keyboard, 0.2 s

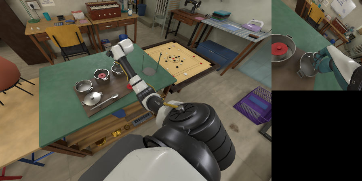R -119 479 628, -3 100 4, -52 -5 85, 0, tips 16 40 124, 24 55 124, 7 53 125, -10 43 56, -22 42 51. Base. Camera 586, 2 79 61, 100 -3 0

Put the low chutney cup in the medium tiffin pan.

> a1 f17 s2
